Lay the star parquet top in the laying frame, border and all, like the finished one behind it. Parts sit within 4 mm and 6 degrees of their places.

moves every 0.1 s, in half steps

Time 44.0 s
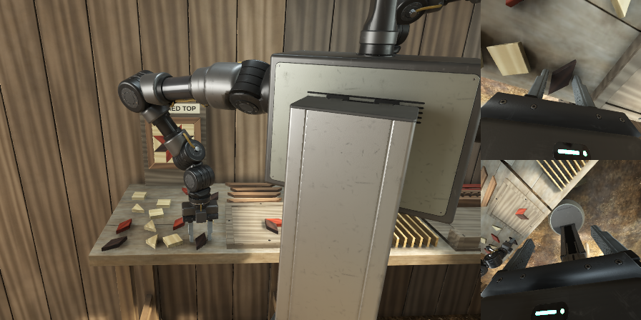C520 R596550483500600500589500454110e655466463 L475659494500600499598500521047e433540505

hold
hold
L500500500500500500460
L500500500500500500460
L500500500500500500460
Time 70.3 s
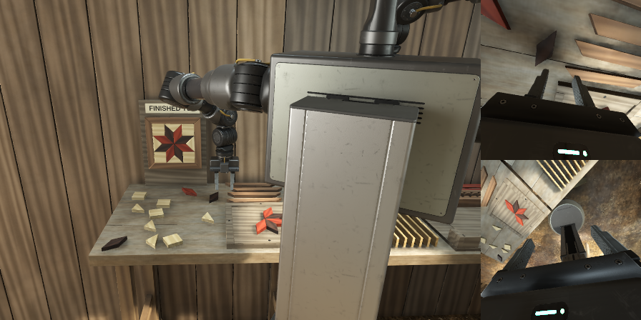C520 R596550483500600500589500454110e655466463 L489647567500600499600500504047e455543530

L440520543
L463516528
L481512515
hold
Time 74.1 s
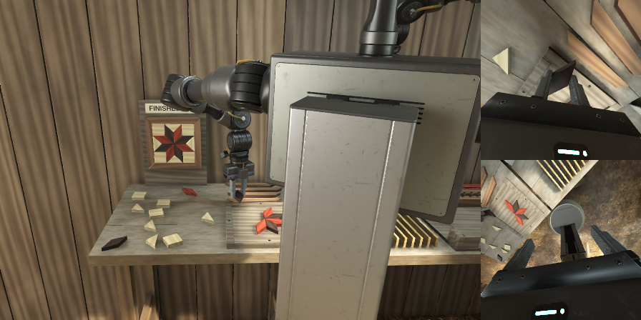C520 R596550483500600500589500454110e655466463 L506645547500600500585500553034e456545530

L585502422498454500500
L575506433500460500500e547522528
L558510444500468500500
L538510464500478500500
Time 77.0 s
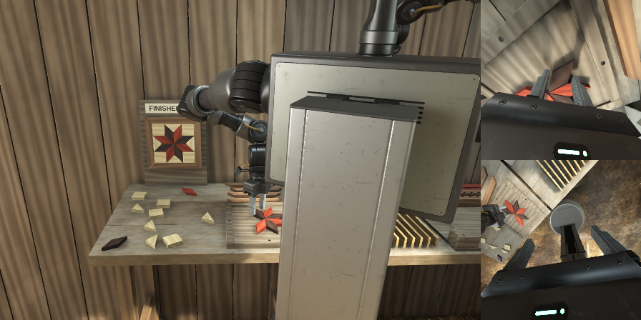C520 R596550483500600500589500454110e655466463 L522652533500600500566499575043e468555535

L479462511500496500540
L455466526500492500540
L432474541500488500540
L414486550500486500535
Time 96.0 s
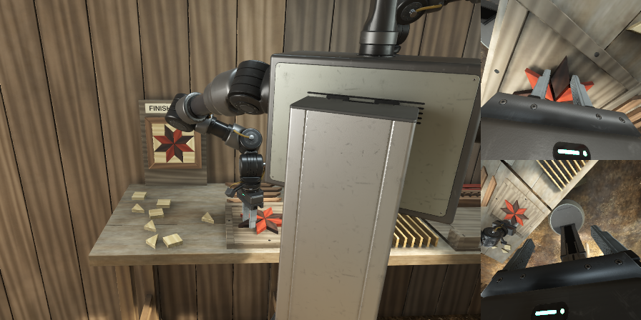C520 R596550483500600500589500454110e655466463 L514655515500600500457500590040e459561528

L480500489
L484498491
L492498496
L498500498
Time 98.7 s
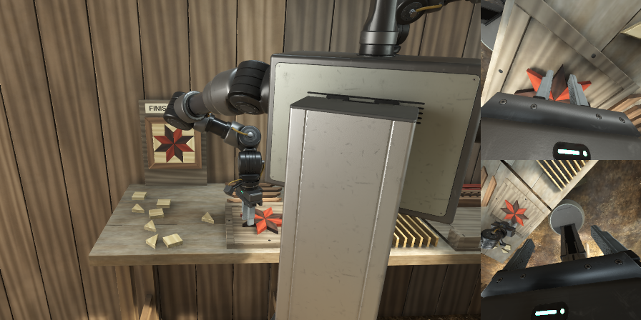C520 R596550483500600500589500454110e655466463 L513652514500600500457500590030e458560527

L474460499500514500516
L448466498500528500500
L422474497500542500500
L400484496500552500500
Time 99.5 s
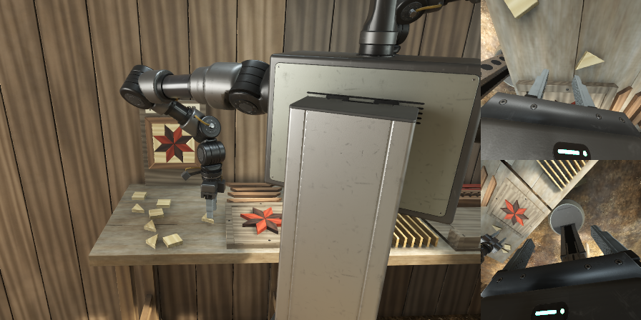C520 R596550483500600500589500454110e655466463 L479645514500600500518500598046e433538507

L392498497500560500500
L394500497500560498500
L392500497500560498500
L390502497500558500500e480458453
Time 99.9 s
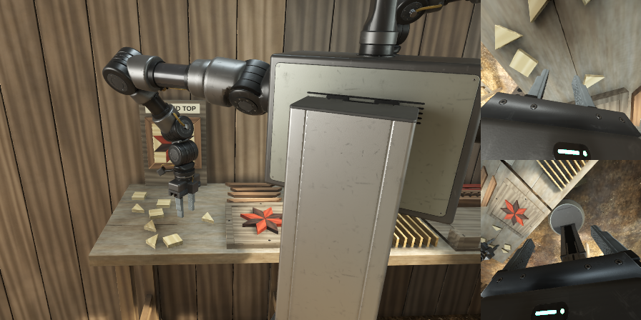C520 R596550483500600500589500454110e655466463 L458645514500600500556500583046e427525496

L392504497500560500500
L396510497500558500500
L396514495500556500500
L410518496502550500500
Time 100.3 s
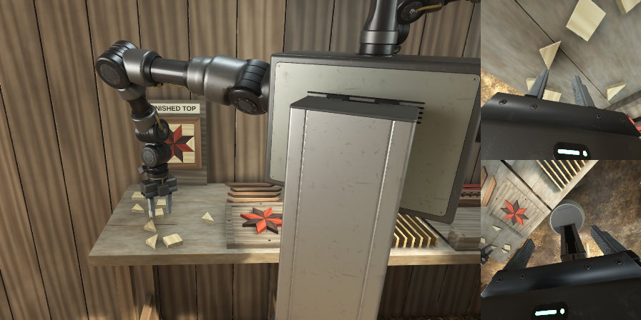C520 R596550483500600500589500454110e655466463 L436647513501600499583500555046e425521491

L428518497502540502500
L456516500502526502500
L476512501500514500500
L492506500
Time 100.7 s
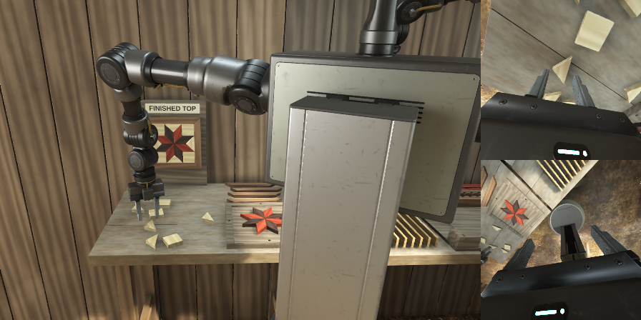C520 R596550483500600500589500454110e655466463 L428650513501600500591499541046e425521492

hold
hold
hold
L500500500
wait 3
L500510500
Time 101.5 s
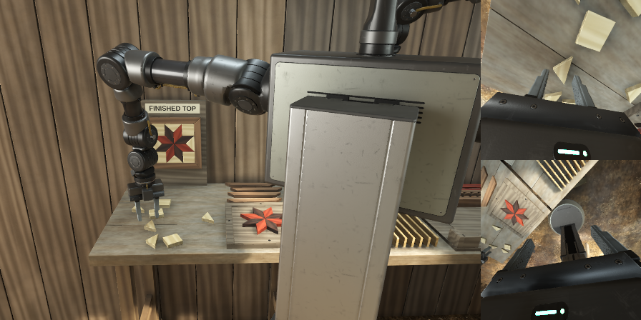C520 R596550483500600500589500454110e655466463 L428650513500600500591500541046e425522492

L500522498500500502500
L500532498
L500534500
L500528500
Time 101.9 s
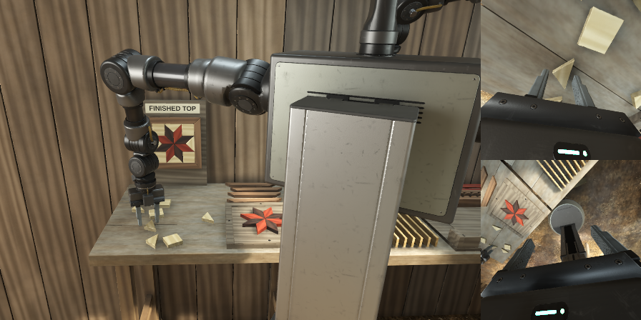C520 R596550483500600500589500454110e655466463 L428656513500600500591500541046e426526495

L500518500
hold
hold
hold
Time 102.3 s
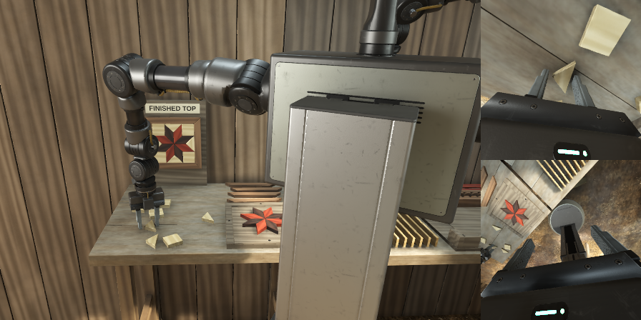C520 R596550483500600500589500454110e655466463 L428658513500600500591500541046e427528496

L502500500500500500460
L502500500500500500460
L500500500500500500460
L500498500500500500461
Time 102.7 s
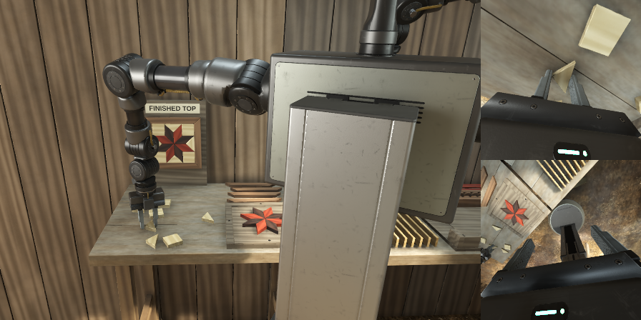C520 R596550483500600500589500454110e655466463 L428658513500600500591500541034e427528496

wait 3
L500500500
hold
hold
L500486498
L502470498500502500500
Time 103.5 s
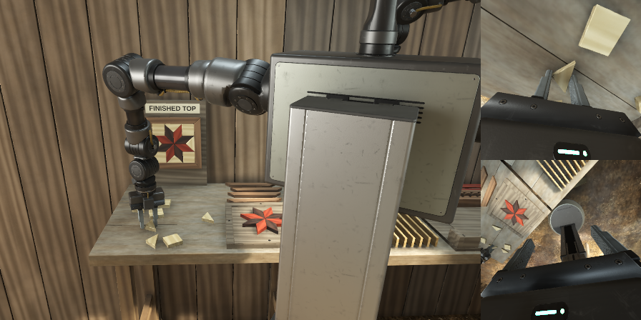C520 R596550483500600500589500454110e655466463 L428658513500600500591500541034e427527496

L512450499500506500500
L528442495500514500500
L556446492500530500500
L585458490500546500500
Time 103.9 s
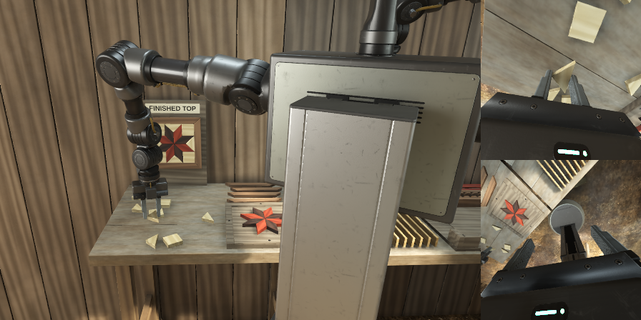C520 R596550483500600500589500454110e655466463 L433647512499600500595501531034e425519491

L605474487500556500500
L611488487500560500500e503518512
L615498485498562498500e507534524
L617500487498562498500e511546534
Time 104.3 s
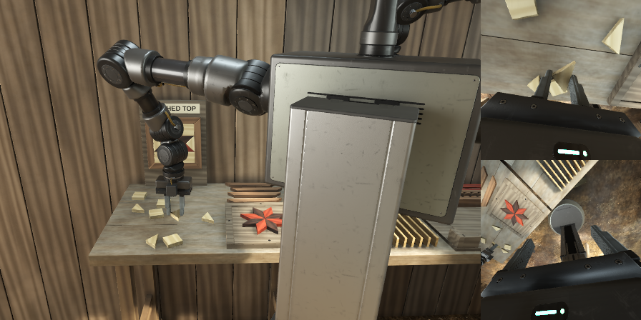C520 R596550483500600500589500454110e655467463 L455644509499600500600501491034e426521493

L617500483498562500500
L615500485500562500500
L615500485500562500500
L615500487500562500500
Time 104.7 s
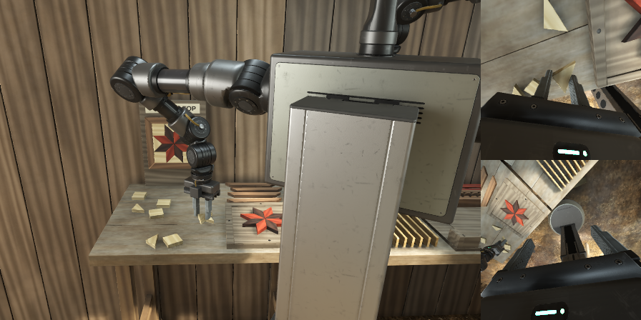C520 R596550483500600500589500454110e655466463 L478644506500600500586500449034e430533503

L617500485500562500500
L615500485500560500500
L617502485500562500500e610598599
L617504485500562500500e641582608
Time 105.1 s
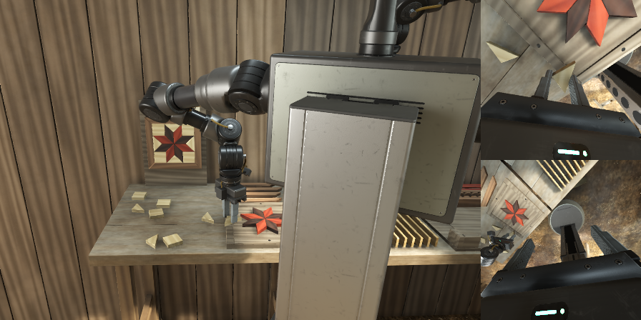C520 R596550483500600500589500454110e655466463 L501644502500600500557500418034e446553519

L615506487500562502500e665558615
L611506487500560502500e682534604
L597510488500552502500e669514583
L577510489500542500500e638500556
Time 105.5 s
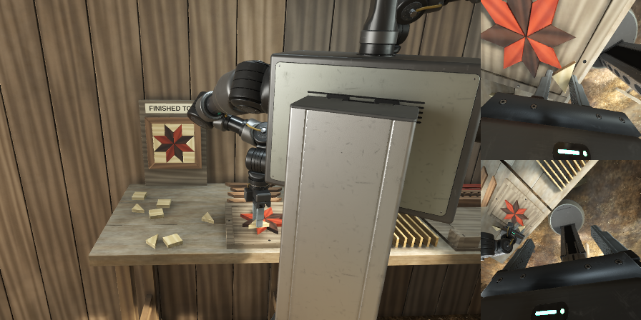C520 R596550483500600500589500454110e655466463 L523646500500600500519501402034e480561539

L548510492498526500500e589494530
L524506495498514500500e547492514
L508504496e516498503
hold
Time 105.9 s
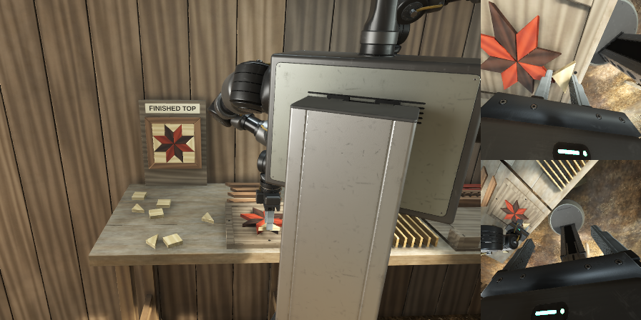C520 R596550483500600500589500454110e655466463 L530647498499600500506500400034e493560543

hold
hold
hold
L500510500
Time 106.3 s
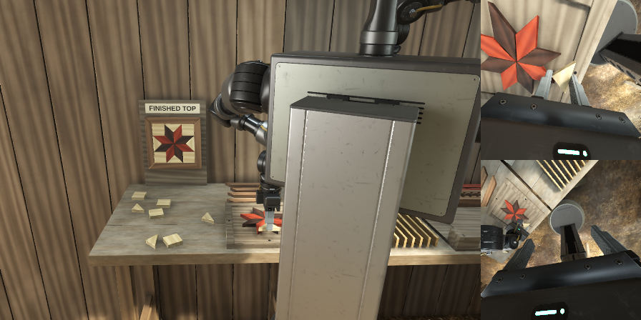C520 R596550483500600500589500454110e655466463 L530647498500600500506500400034e493560543

L500522500
L500532500
L500532500502500498500
L500524500
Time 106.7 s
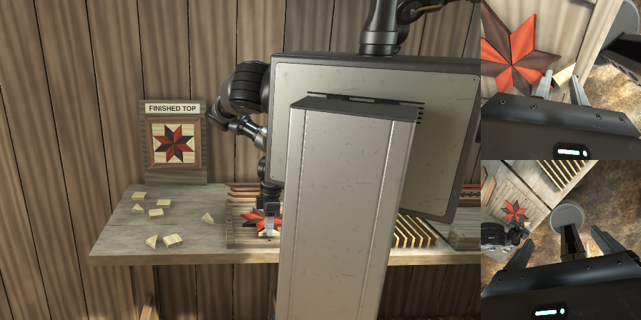C520 R596550483500600500589500454110e655466463 L530653498500600500506500400034e490564541

L500514500500500500510
L500506500500500500505
hold
hold
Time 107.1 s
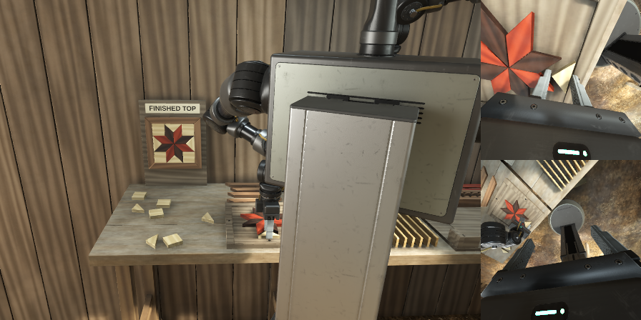C520 R596550483500600500589500454110e655466463 L530655499500600500506500400039e489565540

L500500498502500500500
L500498498512500501500
L500496498522500503500e593512516
L502494498526500503500e649508518
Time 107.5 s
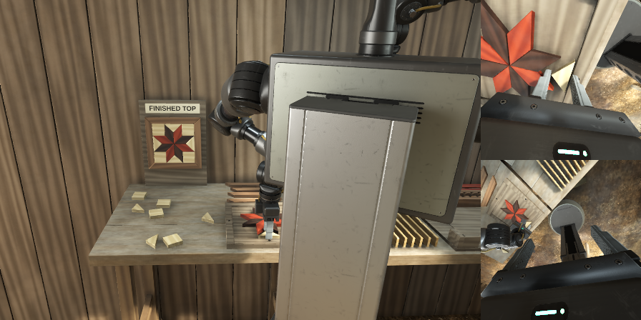C520 R596550483500600500589500454110e655466463 L530654498500600508506508400039e497567541

L502494500526500503500e700500509
L502494510520500501500e656492503
L501496520e566480503
L495500524e486474509
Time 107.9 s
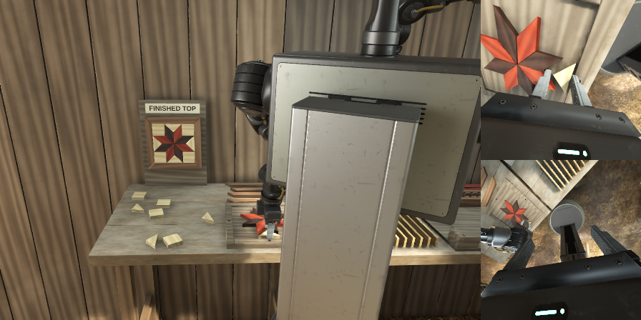C520 R597550482500600500589500454110e655467463 L531653499499598521506521402039e523566543

L493500526e454474510
L495500524e452476510
L499500518e460484506
L503498512e474490503
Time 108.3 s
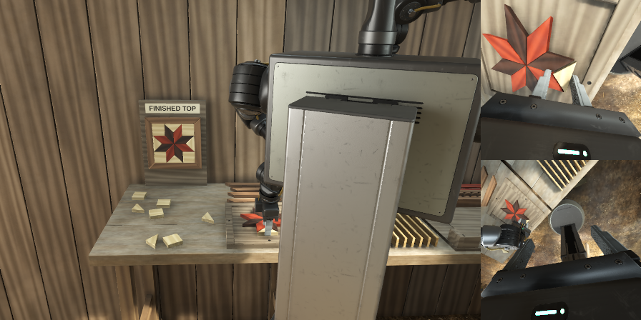C520 R596550483500600500589500454110e655466463 L529654504499598521506521402039e515561545

L504498506e484496499
hold
hold
L498500500
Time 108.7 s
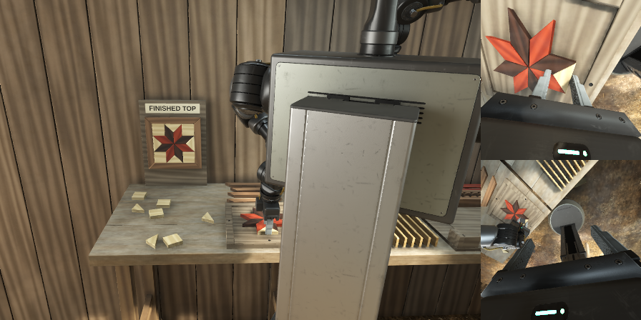C520 R596550483500600500589500454110e655466463 L530653505499598521506521402039e513561546

hold
hold
hold
L500488498
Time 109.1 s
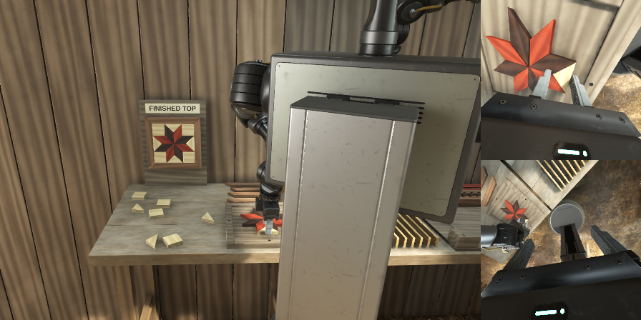C520 R596550483500600500589500454110e655466463 L530653505499598521506521402039e512561545

L498474496
L488468499500498500500
L472470509500496500523
L441474519500490500500
